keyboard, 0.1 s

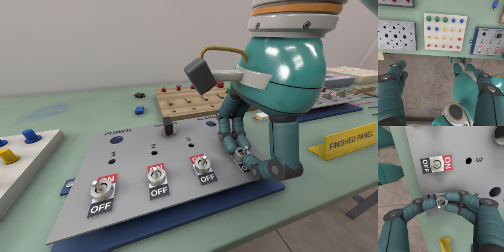R 77 145 140, -2 100 2, -24 -3 97, 12, tips 0 -16 129, 12 14 131, -12 13 131. L -360 -208 4, 0 100 0, 95 0 30, 126, tips 0 75 145, 12 -74 147, -12 -74 147. Base. Head -18 33. Camera 183, 0 55 84, 100 0 0

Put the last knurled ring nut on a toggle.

R> e12 x12
